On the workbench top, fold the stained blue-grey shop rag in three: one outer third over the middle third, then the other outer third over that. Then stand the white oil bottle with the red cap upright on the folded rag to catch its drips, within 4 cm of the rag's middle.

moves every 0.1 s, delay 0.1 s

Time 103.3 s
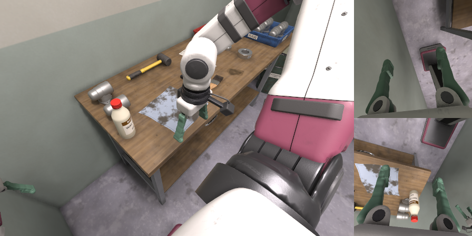C550 R511600326500600500431500428100e555504324 L371644283500600500569500572100e418593244

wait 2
R500500503500503501500
R500499507501506502500
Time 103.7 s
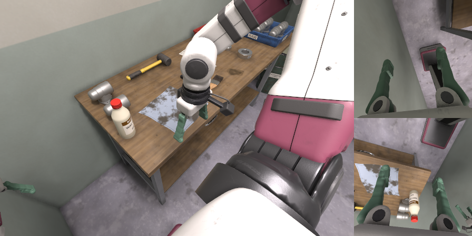C550 R511600326500600500430500428100e556505324 L371644283500600500569500572100e418593244

R500499511502510503500
R501500515503514504500
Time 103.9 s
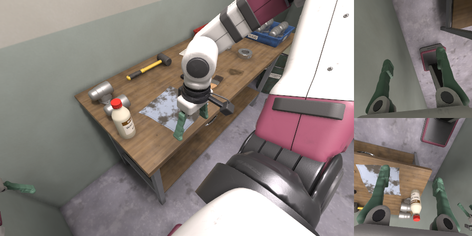C550 R511600328498600501426499432100e559507325 L371644283500600500569500572100e418593244

R501500519503518505500
R501500523503522505500
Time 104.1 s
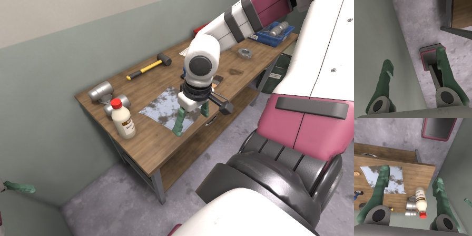C550 R511600332494600504419498442100e564512326 L371644283500600500569500572100e418593244

R502502525502526506500
R502505527502529507500
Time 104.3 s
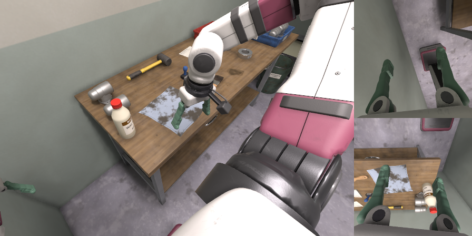C550 R511600336492599506412496453100e566514326 L371644283500600500569500572100e417593244

R503507529501532508500
R503510529500535509500e524550506
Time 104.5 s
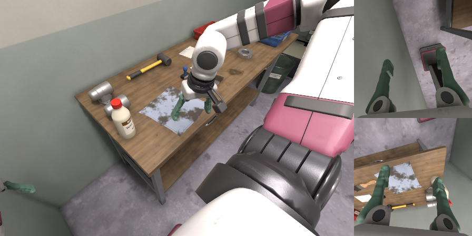C550 R512601342488599509404491474100e571520327 L371644283500600500569500572100e417593244

R503514528499538509500e518552506
R502518526497539509500
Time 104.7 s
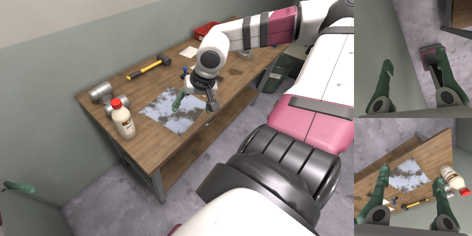C550 R512604350483598513402482508100e578537329 L371644283500600500569500572100e417593244

R499521523495540508500
R497524518493541507500
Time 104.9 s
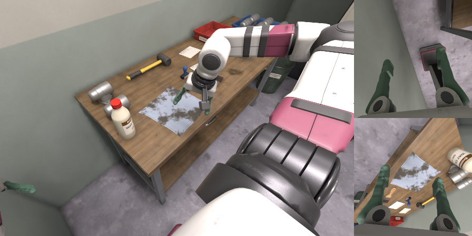C550 R513609356481597515410476538100e579550330 L371644283500600500569500572100e417593244

R494527514492540507500
R492529510491538506500
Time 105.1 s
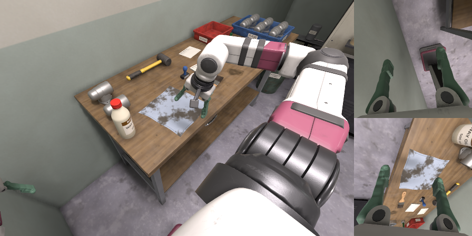C550 R512614359480597515428475565100e578562331 L371644283500600500569500572100e417593244

R490529505490536505500
R488527500490533503500
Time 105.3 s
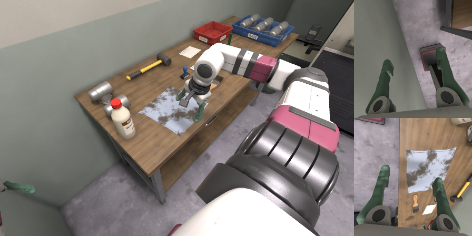C550 R510621361480597513451478585100e575573331 L371644283500600500569500572100e417593243

R486525497490529502500
R485523494490525501500
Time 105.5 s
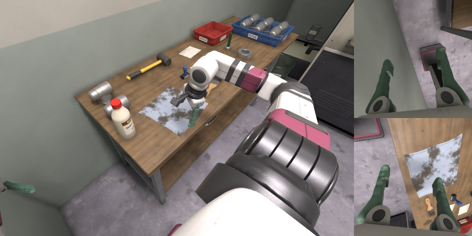C550 R508626361481598511469483593100e572577330 L371644283500600500569500572100e417593243

R486519493491521501500
R488515493493517500500
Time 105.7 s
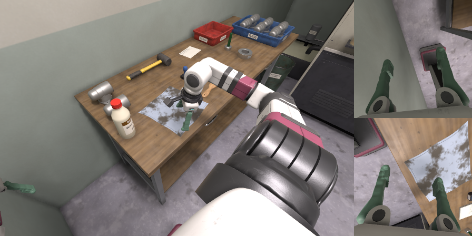C550 R504632360482598506492493599100e566587329 L371644283500600500569500572100e418593244

R491511494495513500500
R493507496497509500500
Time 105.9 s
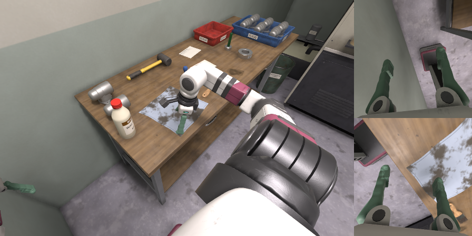C550 R502635358482598503504498600100e563591329 L371644283500600500569500572100e418593244

R496504498498504500500
hold
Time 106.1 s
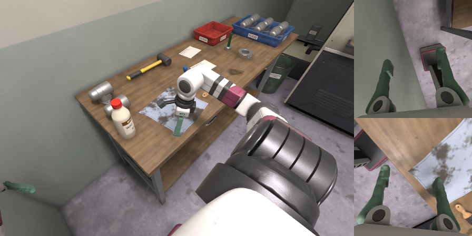C550 R500637358483598502509499600100e562592329 L371644283500600500569500572100e418593244

hold
R501503499500500500460
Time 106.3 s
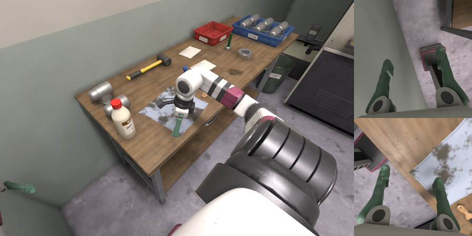C550 R500637357482598501510500600100e561592329 L371644283500600500569500572100e418593244

R501507499500500500460
R501512499500500500460
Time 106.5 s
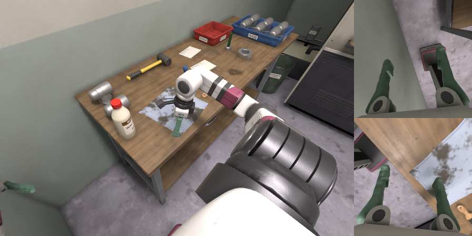C550 R500638357483598501510500599100e561593328 L371644283500600500569500572100e418593244

R501515499
R500516499
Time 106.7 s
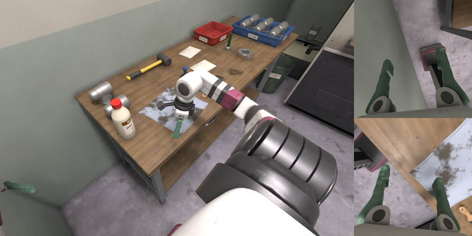C550 R500640357483598501510501600100e561594327 L371644283500600500569500572100e417593244

R500516499501500500460
R501517499501500500460
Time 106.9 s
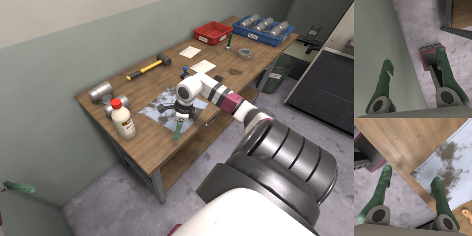C550 R500645357483598501510500600084e561597325 L371644283500600500569500572100e418593244

R501516499500500500460
R501516499500500500467
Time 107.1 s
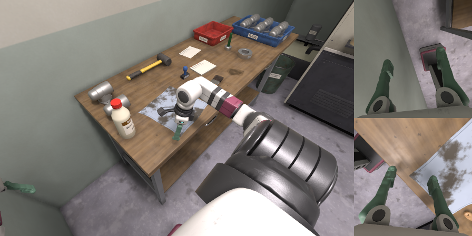C550 R501648357483598502510500600071e561598324 L371644283500600500569500572100e418593244

R501516500
R500516499
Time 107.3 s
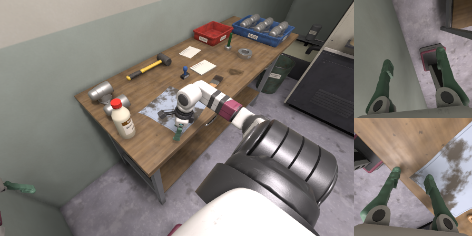C550 R501651357483598502510500600053e560600323 L371644283500600500569500572100e417593244

R500515499
R500511499
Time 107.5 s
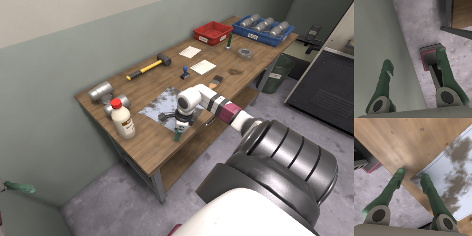C550 R501655357483598502510500600038e559601322 L371644283500600500569500572100e417593244

R501510500500500500491
R501511502
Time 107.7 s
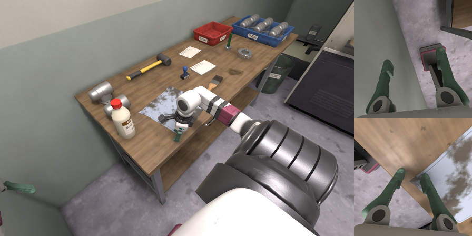C550 R500656357482598503510499600037e559602322 L371644284500600500569500572100e417593245

R501511506498501499484
R502511509
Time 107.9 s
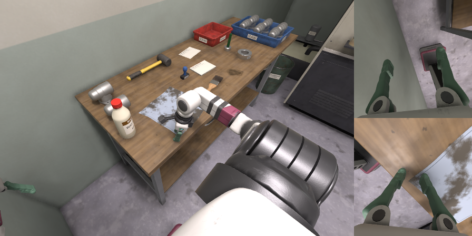C550 R500656358482598503509499600031e559602323 L371644284500600500569500572100e417594245

R502511509498500500488
R502511508
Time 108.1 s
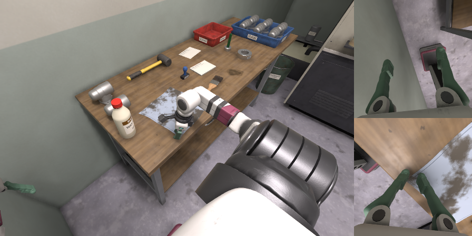C550 R501657359483598503510499600014e558602323 L371644284500600500569500572100e417593245

R502510507499501500495
R502510508
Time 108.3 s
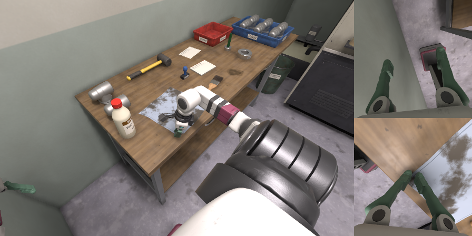C550 R501657360483598503509499600008e558602323 L371644284500600500569500572100e417593245

R502510507
hold
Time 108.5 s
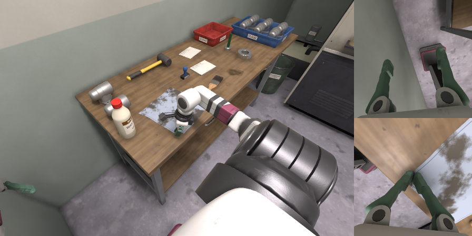C550 R501657361483598503510499599002e557602324 L371644284500600500569500572100e418593245

hold
R501506509
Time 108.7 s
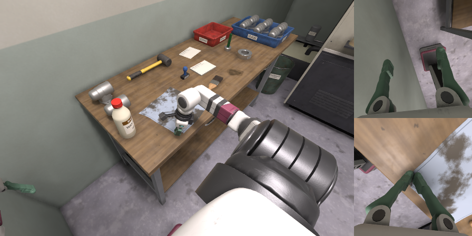C550 R501657362483598503510499599002e557602324 L371644284500600501569500572100e418593245

R500502515
R497495521
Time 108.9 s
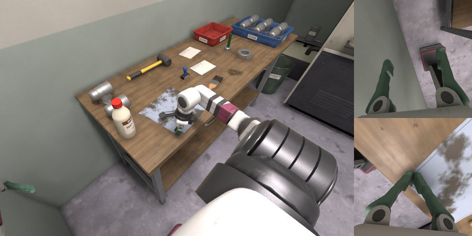C550 R501657363483598503510499599002e556601325 L371644284500600500569500572100e417593245

R496487524499500500495
R495483526
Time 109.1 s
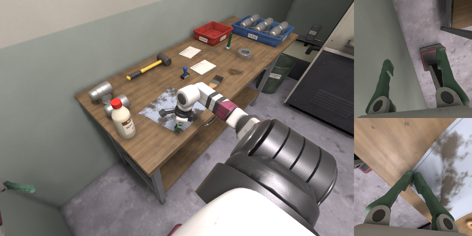C550 R500655366483599502510500599002e554598327 L371644283500600500569500572100e417593243

R495485527
R496487530
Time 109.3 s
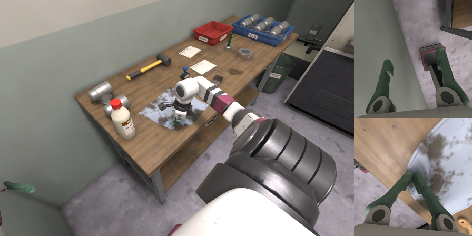C550 R499652373483599501510501599002e550596331 L371643283500600500569500572100e418593243

R499490533
R504493534
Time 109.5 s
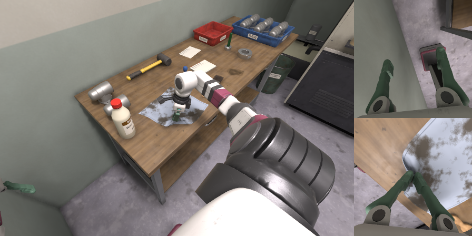C550 R498650378483599501510501599002e548594333 L371643283500600500569500572100e418593244

R510494532
R518495527
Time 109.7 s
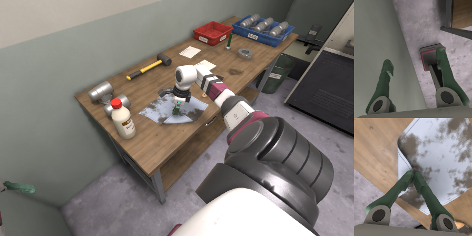C550 R499648385483599501510501599001e543590336 L371644283500600500569500572100e418593244

R524496521
R526497515
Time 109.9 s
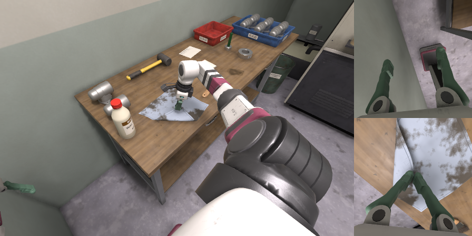C550 R503647391483599501510501599001e542586339 L371644283500600500569500572100e418593243

R527498511501500500500
R526500505
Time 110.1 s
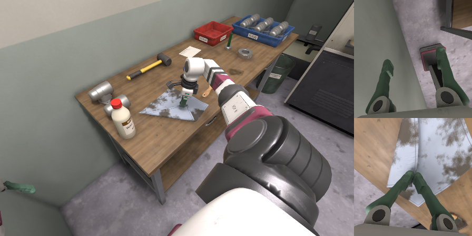C550 R510646396483598501510500599001e543583341 L371644283500600500569500572100e418593244

R523501498
R516502491
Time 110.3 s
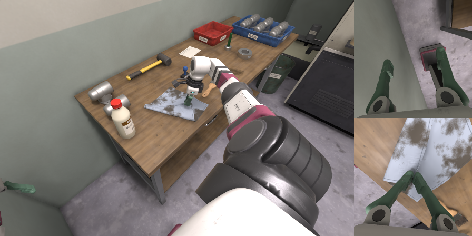C550 R516646396483598502510500599001e547583340 L371644283500600500569500572100e417593244

R509503485
R503503485
